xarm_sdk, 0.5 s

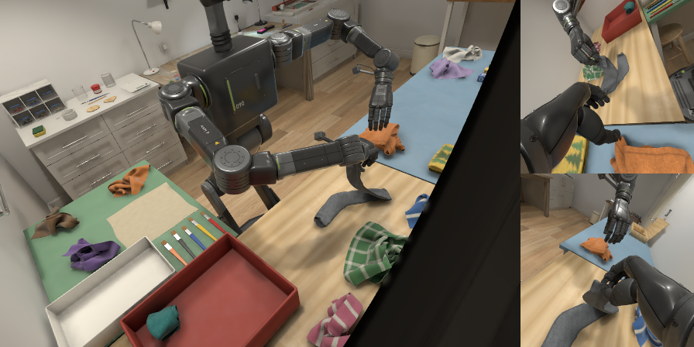R 419 119 964, -23 19 -96, -6 98 21, 0, tips 17 45 122, 21 60 125, 4 57 124, -13 54 122, -28 56 109. L 347 350 968, 3 -7 -100, -40 91 -7, 60, tips 15 -9 124, 21 -84 125, 4 -84 125, -13 -85 122, -28 -87 109. Base. Camera 843 -561 1619, -63 44 -64, 68 72 -17
right.set_servo_cartesian([419.3, 118.8, 963.7, 167.7, -12.2, -173.9])
right.set_gripper_position(0)
right.move_thumb(16.6, 45.1, 122.0)
right.move_index(21.3, 59.5, 125.3)
right.move_middle(3.8, 56.5, 123.8)
right.move_ring(-12.8, 53.8, 121.8)
right.move_little(-28.0, 55.7, 109.2)
left.set_servo_cartesian([347.4, 349.8, 967.7, -175.8, -0.1, -156.2])
left.set_gripper_position(532)
left.move_thumb(15.1, -9.1, 124.2)
left.move_index(21.0, -84.1, 125.3)
left.move_middle(3.9, -84.2, 125.4)
left.move_ring(-12.7, -85.3, 121.9)
left.move_little(-28.0, -86.9, 109.0)
base.move(0.0, 0.0, 0.0)

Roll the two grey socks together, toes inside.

right.set_servo_cartesian([400.2, 87.9, 930.7, 173.3, -8.5, -176.6])
right.move_thumb(16.9, 52.4, 118.9)
right.move_index(20.4, 51.7, 122.6)
right.move_middle(3.9, 55.0, 123.1)
right.move_ring(-12.8, 54.4, 121.8)
right.move_little(-27.9, 56.4, 109.2)
left.set_servo_cartesian([347.4, 349.8, 967.8, -175.8, -0.1, -156.2])
left.move_thumb(15.1, -9.2, 124.2)
left.move_index(21.0, -83.9, 125.3)
left.move_middle(3.9, -84.1, 125.4)
left.move_ring(-12.7, -85.1, 121.9)
left.move_little(-28.0, -86.8, 109.1)
base.move(-0.1, 0.0, 0.0)
